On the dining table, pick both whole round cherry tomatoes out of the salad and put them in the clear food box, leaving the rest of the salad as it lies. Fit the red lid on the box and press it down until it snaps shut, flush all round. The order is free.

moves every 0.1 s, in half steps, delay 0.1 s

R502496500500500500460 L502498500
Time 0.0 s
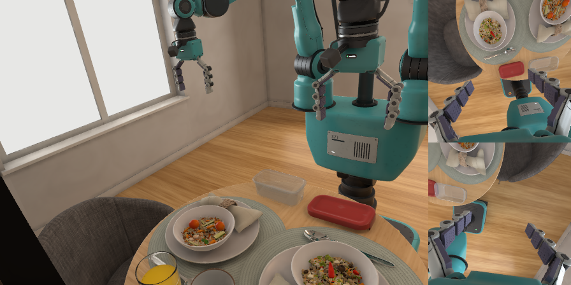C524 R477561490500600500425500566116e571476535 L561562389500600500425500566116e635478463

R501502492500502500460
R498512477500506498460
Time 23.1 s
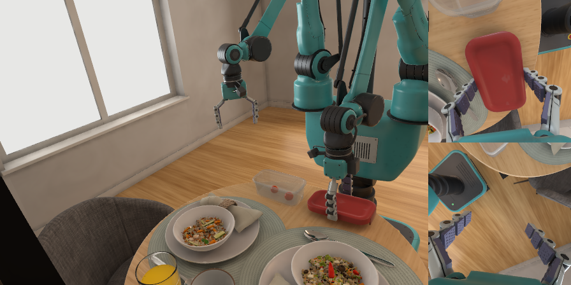C524 R509601504500600500400500494116e579474538 L570636420505600497566499575097e609494452

L490424508505500507500
L490440510503500507500
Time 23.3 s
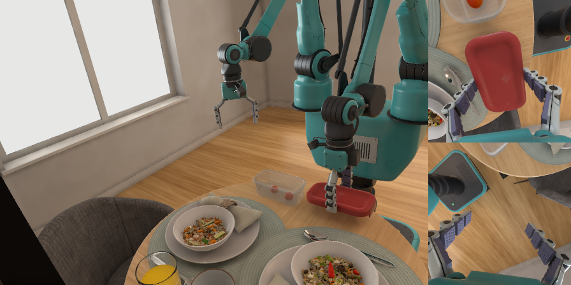C524 R509601504500600500400500494116e579474538 L569629421503600499566499575097e615489455

L495464507
hold
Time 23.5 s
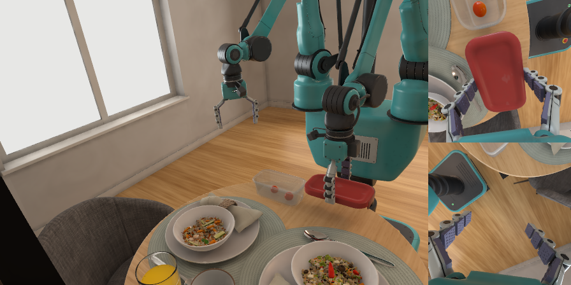C524 R509601504500600500400500494116e579474538 L568623422501600500566499575097e619486458

hold
hold
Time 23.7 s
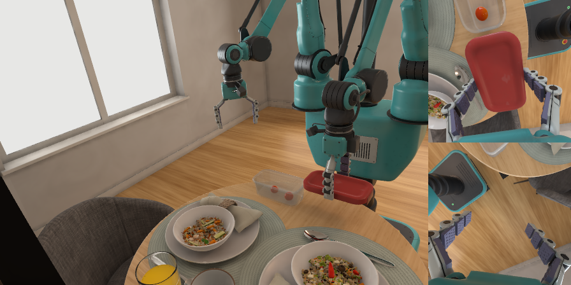C524 R509601504500600500400500494116e579474538 L568621422500600500566500575097e620485459

L485496514
L468494529498500502500
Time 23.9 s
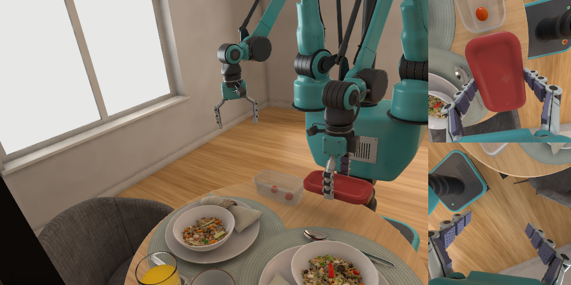C524 R509601504500600500400500494116e579474538 L568621422500600500566500575097e620485459

L446492551496500501500
L429492566493500503500
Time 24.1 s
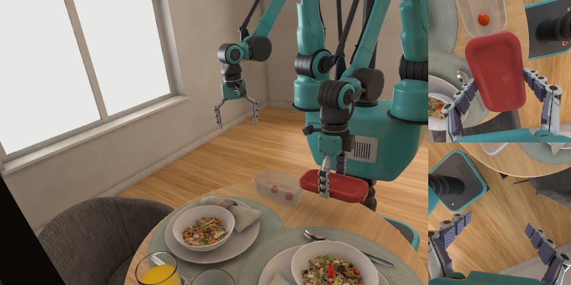C524 R509601504500600500400500494116e579474538 L564621425500600499566501575097e619485460

L414490578493500503500
L407488584491500504500
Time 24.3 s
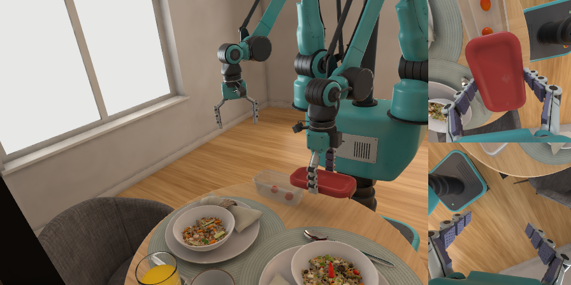C524 R509601504500600500400500494116e579474538 L558621430500600497566502575097e617485462

L402488588491502504500
L404490588493502505500
